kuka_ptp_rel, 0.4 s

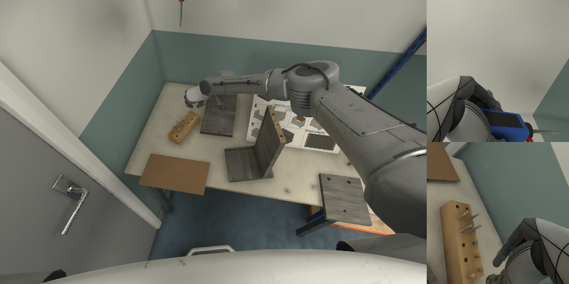R joints 71 21 -91 57 107 -20 -62, 779 21 920, 41 4 -91, 0 100 4, 6, tips 16 35 135, 17 66 136, 7 48 79, -11 43 71. L joints 117 23 -96 52 -115 76 -145, 810 14 1397, 27 60 -75, -96 21 -18, 35, tips 14 -24 133, 24 -75 136, 6 -75 136, -12 -72 132. Torso joints 898. Base. Head -5 56. Camera 130 -7 1584, 55 -5 -83, -9 -100 0

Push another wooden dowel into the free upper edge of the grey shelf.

R: PTP_REL {A1 -0.59, A2 -2.82, A3 1.49, A4 -4.81, A5 -0.15, A6 -2.68, A7 -2.45}
R: GRIP(6.3)
R: SET_middle({middle_x 0.0, middle_y -0.9, middle_z 0.9})
L: PTP_REL {A1 0.01, A2 -0.11, A3 0.02, A4 -0.16, A5 0.01, A6 0.01, A7 -0.07}
L: GRIP(20.1)
